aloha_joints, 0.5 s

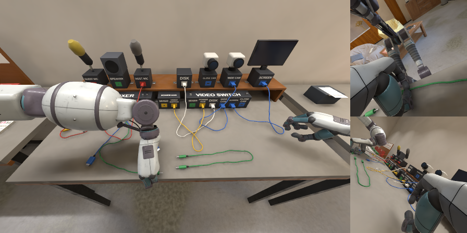R joints 117 101 -101 106 161 -45 -92, 565 -503 65, 30 40 -87, 52 70 50, 9, tips 24 37 133, 26 79 135, 9 54 93. L joints 122 44 -104 128 117 -78 -93, 413 93 -2, 1 0 -100, 98 18 1, 0, tips 24 -49 132, 28 -69 134, 9 -54 86. Torso joints 327. Base. Head 0 45. Camera 246 0 479, 71 0 -71, 0 -100 0
[2.134, 0.773, -1.817, 2.236, 2.042, -1.356, -1.615, 0.00, 0.024, -0.049, 0.132, 0.028, -0.069, 0.134, 0.009, -0.054, 0.086, 2.045, 1.763, -1.759, 1.849, 2.803, -0.787, -1.602, 0.07, 0.024, 0.037, 0.133, 0.026, 0.079, 0.135, 0.009, 0.054, 0.093, 0.327, 0.000, 0.000, 0.000, 0.000, 0.785]

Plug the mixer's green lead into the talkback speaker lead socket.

[2.162, 0.787, -1.787, 2.245, 2.083, -1.378, -1.598, 0.00, 0.025, -0.055, 0.130, 0.028, -0.063, 0.132, 0.009, -0.055, 0.079, 2.045, 1.764, -1.759, 1.850, 2.803, -0.788, -1.601, 0.07, 0.024, 0.037, 0.134, 0.026, 0.079, 0.135, 0.009, 0.054, 0.093, 0.327, 0.000, 0.000, 0.000, 0.001, 0.785]
